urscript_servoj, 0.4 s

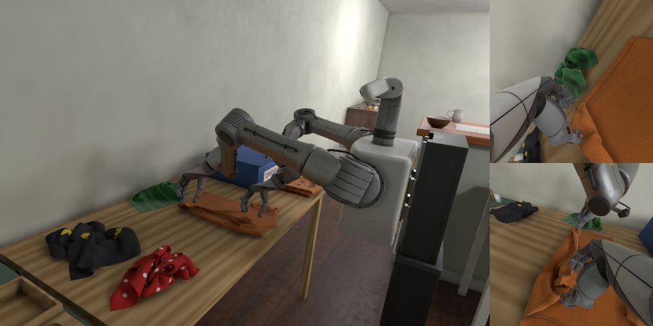R joints 88 45 -91 129 -143 66 -53, 482 10 842, 0 42 -91, 100 1 0, 55, tips 13 15 134, 25 86 136, 7 87 135, -12 87 131. L joints 105 18 -125 79 70 -60 87, 777 50 833, 0 42 -91, -100 -1 0, 55, tips 13 -15 134, 25 -86 136, 6 -86 135, -12 -87 131. Torso joints 627. Base. Camera -65 1065 1426, 47 -83 -31, -86 -51 7
servoj([1.5343, 0.7911, -1.5860, 2.2590, -2.4911, 1.1451, -0.9217]) # right
rq_move(120) # right
set_thumb([0.013, 0.015, 0.134]) # right
set_index([0.025, 0.086, 0.136]) # right
set_middle([0.007, 0.087, 0.135]) # right
set_ring([-0.012, 0.087, 0.131]) # right
servoj([1.8248, 0.3224, -2.1844, 1.3710, 1.2232, -1.0390, 1.5208]) # left
rq_move(121) # left
set_thumb([0.013, -0.015, 0.134]) # left
set_index([0.025, -0.086, 0.136]) # left
set_middle([0.006, -0.086, 0.135]) # left
set_ring([-0.012, -0.087, 0.131]) # left
set_torso([0.627])
set_base([0.000, 0.000, 0.0000])

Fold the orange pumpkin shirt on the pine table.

servoj([1.7018, 0.8906, -1.5880, 2.2526, -2.2219, 1.0761, -1.0591]) # right
rq_move(119) # right
set_thumb([0.012, 0.015, 0.134]) # right
set_index([0.024, 0.087, 0.135]) # right
set_middle([0.006, 0.087, 0.135]) # right
set_ring([-0.012, 0.087, 0.132]) # right
servoj([1.9036, 0.4006, -2.1153, 1.4177, 1.3342, -1.0341, 1.4301]) # left
rq_move(120) # left
set_middle([0.007, -0.087, 0.135]) # left
